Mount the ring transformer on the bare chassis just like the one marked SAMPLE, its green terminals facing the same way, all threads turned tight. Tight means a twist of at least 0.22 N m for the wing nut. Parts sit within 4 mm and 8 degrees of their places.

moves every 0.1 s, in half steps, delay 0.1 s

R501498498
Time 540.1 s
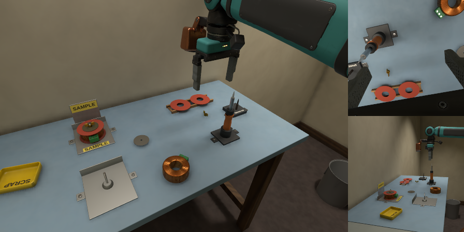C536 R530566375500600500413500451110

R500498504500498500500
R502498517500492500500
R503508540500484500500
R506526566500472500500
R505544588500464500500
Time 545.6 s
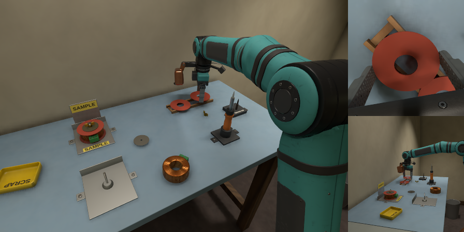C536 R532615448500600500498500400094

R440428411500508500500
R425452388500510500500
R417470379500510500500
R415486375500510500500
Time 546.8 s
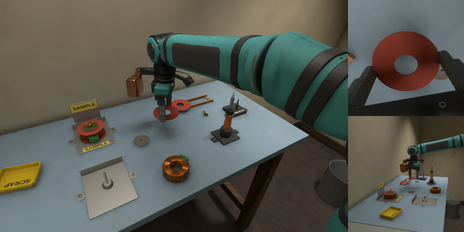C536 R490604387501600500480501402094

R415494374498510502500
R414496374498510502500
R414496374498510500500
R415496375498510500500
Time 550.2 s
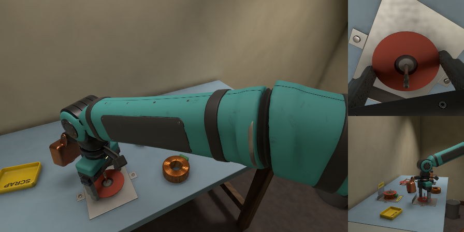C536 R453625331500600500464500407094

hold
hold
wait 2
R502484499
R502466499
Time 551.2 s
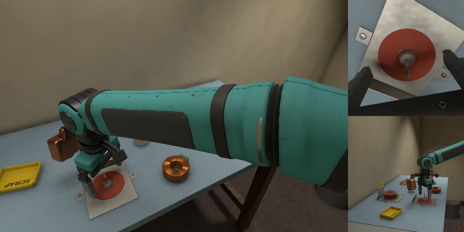C536 R455615332500600500466500406105

R600440521500464500500
R617462524500458500500
R625484527500456500500
R626496526502456500500
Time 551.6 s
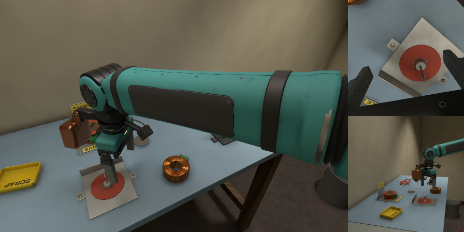C536 R472605336499600500487500401105

R627506527502454498500
R623510525502456498500
R609518523500462498500
R588526519500470498500
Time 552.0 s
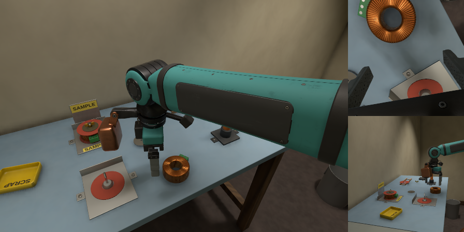C536 R491606340499600500512500401105

R555530512500480498500
R525528506
R508518500
R502508499
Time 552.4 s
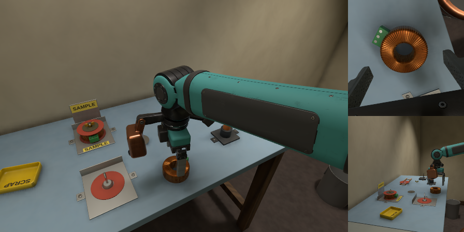C536 R502611342500600500526500403105

hold
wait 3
R501498498
R499498498
hold
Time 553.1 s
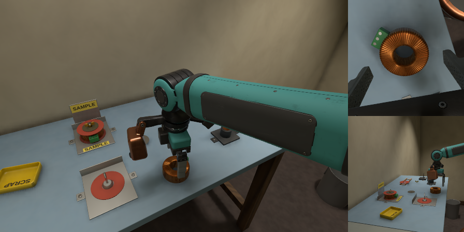C536 R502612342500600500526500403105

hold
hold
R506508502
R507518504
R507534504
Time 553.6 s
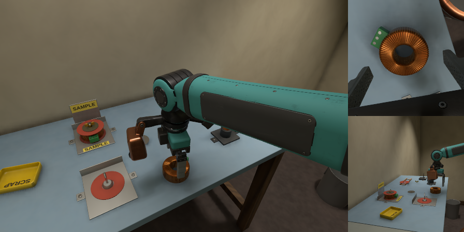C536 R502612342500600500526500403105

R503542503
R502544501
R501540498
R501530498
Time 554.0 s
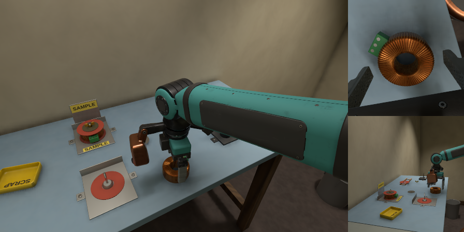C536 R503620343500600500526500403105

R501520498
hold
hold
hold
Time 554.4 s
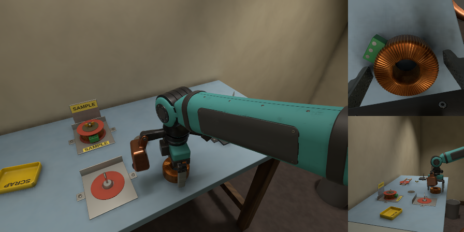C536 R503624343500600500526500403105

R502498499500500500467
hold
hold
hold
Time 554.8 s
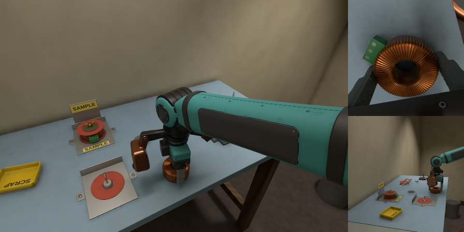C536 R503624343500600500526500403083

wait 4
R501484498
R499466498500502500500
R491436496500512500500
R479412494500526500500
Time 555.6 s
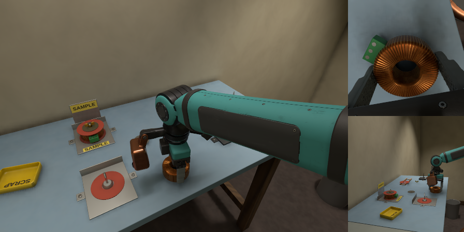C536 R503621343500600500525500403083

R459404490500548500500
R443418487502568500500
R434438482502580500500
R432456482500584502500
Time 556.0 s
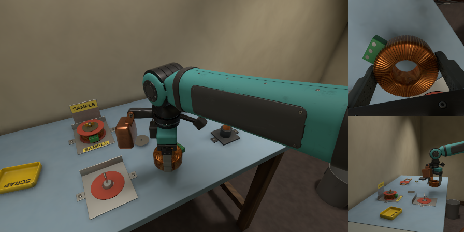C536 R495607341501600500494500400083

R431466482500584502500
R431474482500584502500
R432478482500584500500
R432480481500584500500
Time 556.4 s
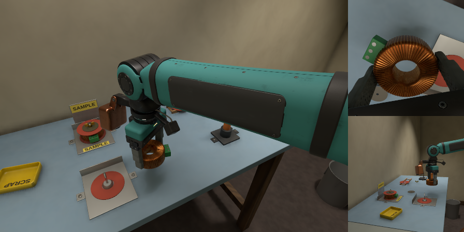C536 R482602338500600500440500420083

R432482483500584500500
R432484482500584500500
R432488482500584500500
R431490482500586500500
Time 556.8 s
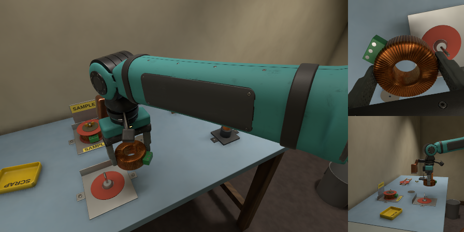C536 R469600335500600500408500460083

R433494484502584501500
R434500483500582500500
R442510483500574500500
R450518487500562500500
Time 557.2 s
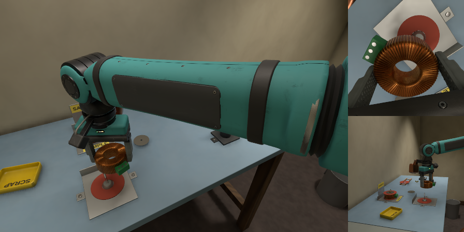C536 R457601332500600500400500509083

R469522491500542500500
R485520495500524502500
R497512497
hold
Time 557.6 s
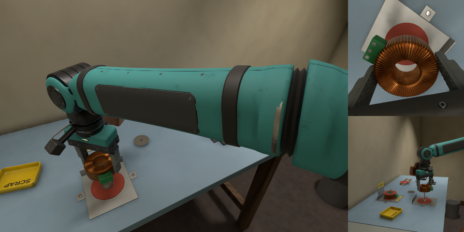C536 R453605331500600500404500528083

hold
R502492499500500500500
hold
R502494499
R502502499
R502512499
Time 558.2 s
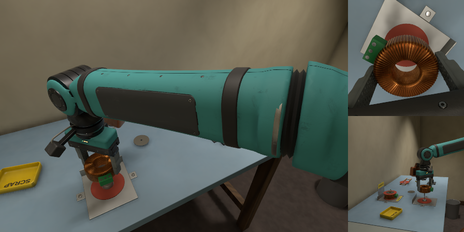C536 R453606331500600500404500529083

R502526499
R502538499
R502546499
R502548499
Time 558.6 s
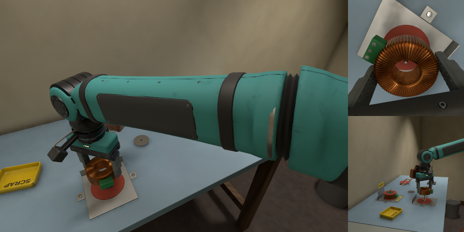C536 R453611331500600500404500529083

R504542499
R504534499
R504522499
R502516499500500500512
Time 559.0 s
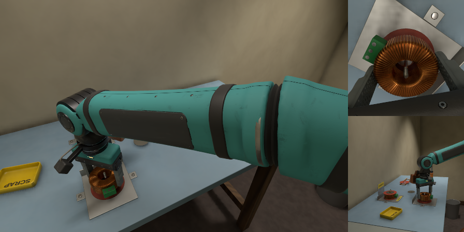C536 R453620331500600500404500529083

R502506499
hold
hold
hold
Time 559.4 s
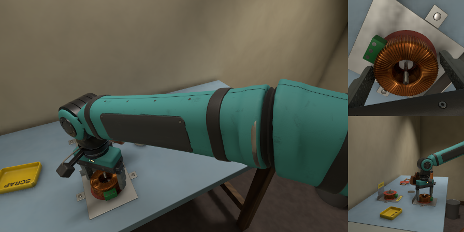C536 R453622331500600500404500529095

hold
hold
hold
R504498501
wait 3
R502480499
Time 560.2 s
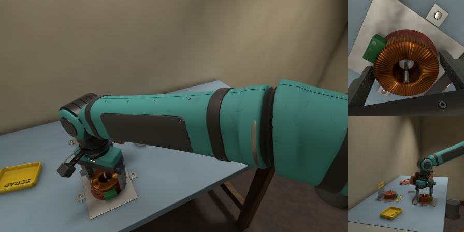C536 R453622331500600500404500528095

R502458499500500500514
R506430505
R511414517500502500500
R529418550500506500500
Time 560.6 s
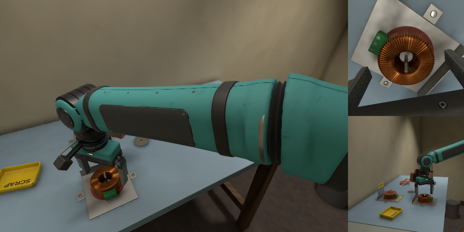C536 R453615332500600500404500528109

R548434584500510500500
R565460614500512500500
R571478632500514500500
R576492639500514500500
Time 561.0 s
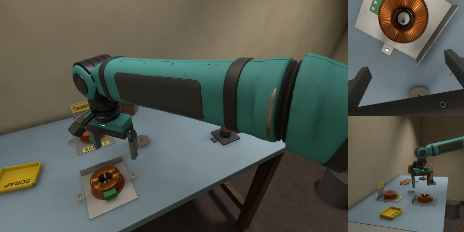C536 R463604350500600500406500535109

R577496642502514499500
R578500641502514499500
R577500641502516499500
R578502640502516499500
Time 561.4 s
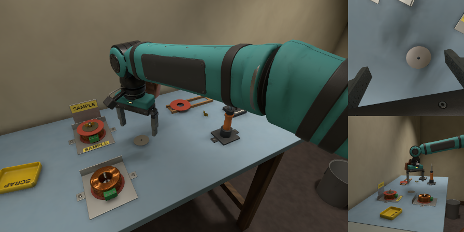C536 R474603371500600499409500542109

R578500640502516499500
R577500641502514499500
R576500641502514499500
R576502641502516499500
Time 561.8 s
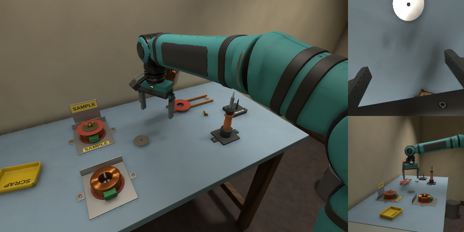C536 R489604399499600499414500551109

R577504640502516499500
R576510639502516499500
R574520636502514499500
R564538619502512499500
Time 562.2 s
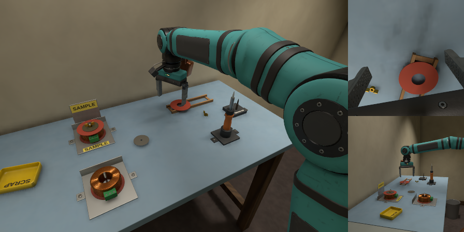C536 R502605423500600500419500559109

R550552595502510499500
R531552557
R515542529
R505524506
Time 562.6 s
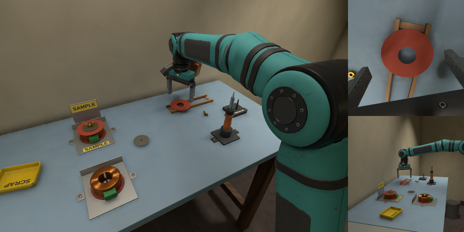C536 R509614437500600500422500563109

hold
hold
R499498498
hold
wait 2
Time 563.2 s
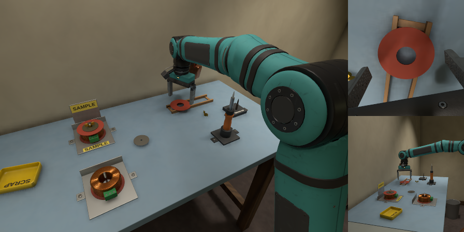C536 R509616437500600500422500563109

hold
R497498497
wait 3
R502504499
R502512499
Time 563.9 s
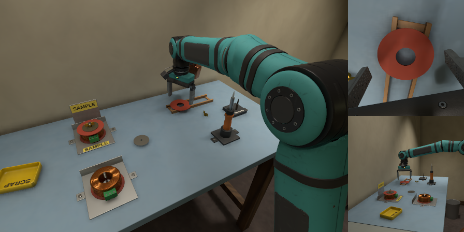C536 R509616437500600500422500563109

R502522499
R502528499
R500530497
R500526497
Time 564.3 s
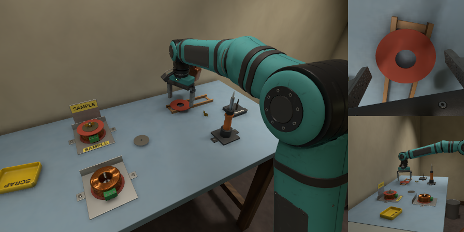C536 R509620437500600500422500563109

R500520497
R500512497
hold
hold
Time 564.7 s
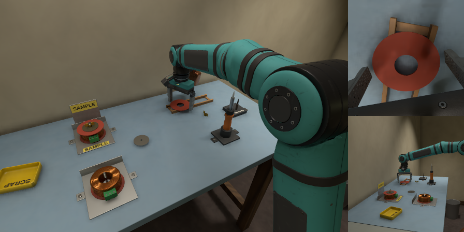C536 R509624437500600500422500563109

R499498498500500500481
hold
hold
hold
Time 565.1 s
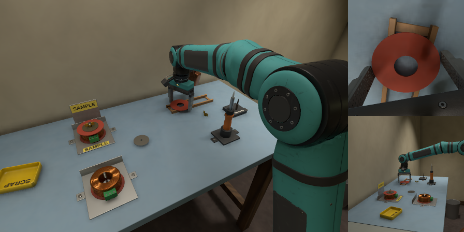C536 R509624437500600500422500563095

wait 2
R502480499
R499460496
R495430484
R484414464
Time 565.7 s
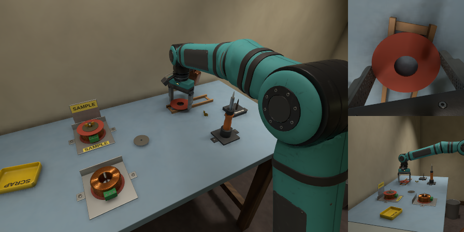C536 R509620437500600500422500563095

R464412434500496500500
R448428403500494500500
R435450377500492500500
R430470367500492500500
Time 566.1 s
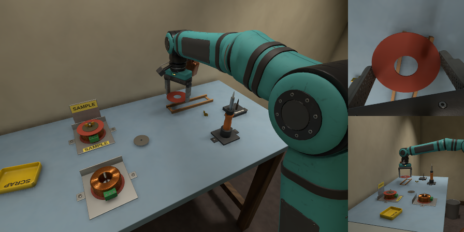C536 R502607425500600500421500561095

R429482363498492501500
R429490363498492501500
R429492364498492501500
R428492362498492501500
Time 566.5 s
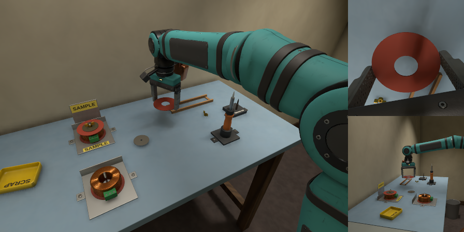C536 R492604404500600500418500558095

R428492363498492501500
R428492363498492501500
R428492363498494501500
R428492363500494500500
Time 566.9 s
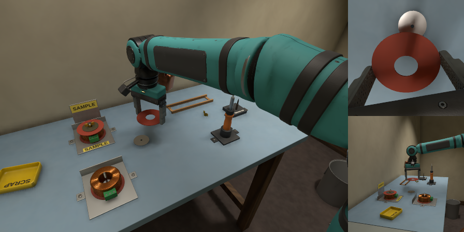C536 R477603377500600500415500553095

R428494361498492501500
R427494362498492501500
R429500363498492501500
R429506368498492501500
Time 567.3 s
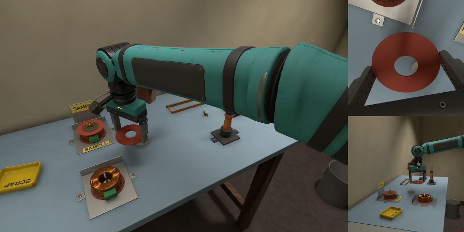C536 R465602353501600500413500549095

R439520383
R450530404498494501500
R469536437
R484532465
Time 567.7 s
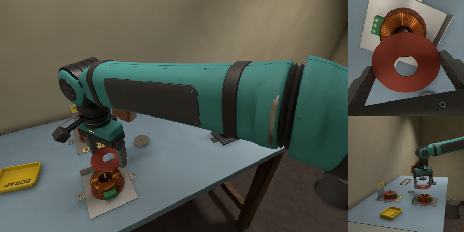C536 R454606334501600500411501546095

R494522488
hold
hold
hold
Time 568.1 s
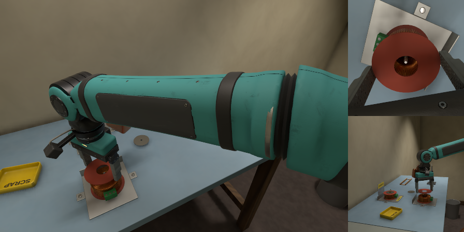C536 R452610331500600500411501546095

hold
hold
hold
R504498500
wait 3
R504502498
R504510498
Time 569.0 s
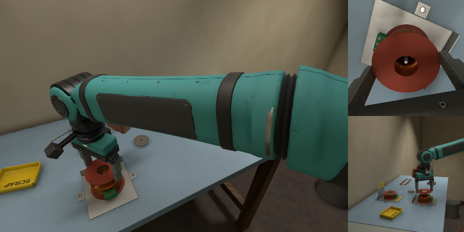C536 R453610331500600500411501546095

R502518499
R502524499
R502526499501500502500
R502524499
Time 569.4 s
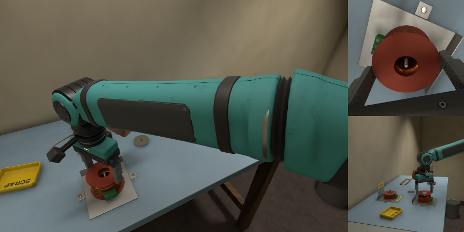C536 R453614331500600500411500546095

R502518499
R503512501500500500510
hold
hold
